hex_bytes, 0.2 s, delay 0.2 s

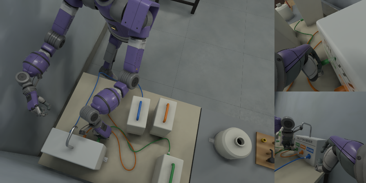R -422 940 286, 60 69 -40, 8 -55 -83, 12, tips 18 28 106, 18 66 107, 7 43 74, -10 40 66. L -153 1019 172, -34 93 -13, -91 -30 27, 0, tips 17 -37 106, 19 -54 108, 7 -44 69, -10 -40 61. Base. Camera 1840, 5 91 41, 100 -5 0

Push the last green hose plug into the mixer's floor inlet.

800800800800800800DEA80080080080080080080080080080080080083C8018068087DF803FFF8008008008008008008008007EF8007F97EC7FC7FF801
